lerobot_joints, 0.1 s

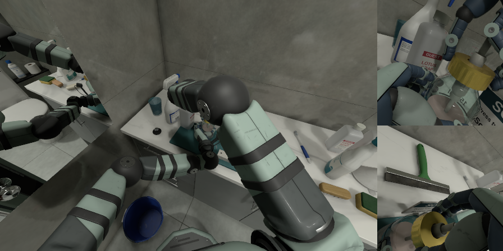R joints 125 -18 8 70 57 -51 61, 571 -208 141, 0 -1 -100, 3 -100 1, 46, tips 12 8 105, 21 66 105, 6 68 106, -9 37 47. L joints 72 -12 67 72 -19 79 -7, 563 -203 82, 69 -68 -25, -71 -71 0, 60, tips 15 -4 105, 17 -77 105, 4 -77 105, -9 -76 102. Torso joints 736. Base. Head -12 48. Camera 132 -17 607, 65 -14 -75, -21 -98 0
{"right_j1.pos": 125.3, "right_j2.pos": -17.8, "right_j3.pos": 8.0, "right_j4.pos": 69.8, "right_j5.pos": 57.1, "right_j6.pos": -50.7, "right_j7.pos": 60.6, "right_grip.pos": 57, "right_thumb_x.pos": 11.7, "right_thumb_y.pos": 8.4, "right_thumb_z.pos": 104.6, "right_index_x.pos": 21.3, "right_index_y.pos": 65.6, "right_index_z.pos": 105.5, "right_middle_x.pos": 6.2, "right_middle_y.pos": 68.3, "right_middle_z.pos": 105.9, "right_ring_x.pos": -8.8, "right_ring_y.pos": 36.5, "right_ring_z.pos": 47.1, "left_j1.pos": 72.5, "left_j2.pos": -12.1, "left_j3.pos": 67.2, "left_j4.pos": 72.4, "left_j5.pos": -18.9, "left_j6.pos": 78.9, "left_j7.pos": -6.9, "left_grip.pos": 74, "left_thumb_x.pos": 15.1, "left_thumb_y.pos": -4.4, "left_thumb_z.pos": 104.5, "left_index_x.pos": 17.1, "left_index_y.pos": -76.6, "left_index_z.pos": 105.0, "left_middle_x.pos": 3.9, "left_middle_y.pos": -77.2, "left_middle_z.pos": 105.0, "left_ring_x.pos": -9.3, "left_ring_y.pos": -75.9, "left_ring_z.pos": 101.8, "t1.pos": 735.6, "forward.pos": 0.0, "left.pos": 0.0, "turn_left.pos": 0.0, "pan.pos": -11.9, "tilt.pos": 48.1}

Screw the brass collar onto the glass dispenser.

{"right_j1.pos": 130.2, "right_j2.pos": -14.7, "right_j3.pos": 11.9, "right_j4.pos": 79.0, "right_j5.pos": 51.8, "right_j6.pos": -40.3, "right_j7.pos": 57.1, "right_grip.pos": 67, "right_thumb_x.pos": 11.1, "right_thumb_y.pos": 3.4, "right_thumb_z.pos": 104.6, "right_index_x.pos": 20.8, "right_index_y.pos": 72.2, "right_index_z.pos": 105.5, "right_middle_x.pos": 6.2, "right_middle_y.pos": 73.8, "right_middle_z.pos": 105.9, "right_ring_x.pos": -8.8, "right_ring_y.pos": 36.1, "right_ring_z.pos": 48.6, "left_j1.pos": 72.1, "left_j2.pos": -12.0, "left_j3.pos": 67.5, "left_j4.pos": 72.1, "left_j5.pos": -18.7, "left_j6.pos": 78.7, "left_j7.pos": -6.9, "left_grip.pos": 56, "left_thumb_x.pos": 17.4, "left_thumb_y.pos": -51.4, "left_thumb_z.pos": 90.5, "left_index_x.pos": 15.9, "left_index_y.pos": -48.5, "left_index_z.pos": 101.9, "left_middle_x.pos": 3.9, "left_middle_y.pos": -62.7, "left_middle_z.pos": 103.2, "left_ring_x.pos": -8.7, "left_ring_y.pos": -70.1, "left_ring_z.pos": 101.9, "t1.pos": 735.4, "forward.pos": 0.0, "left.pos": 0.0, "turn_left.pos": 0.0, "pan.pos": -11.9, "tilt.pos": 48.0}
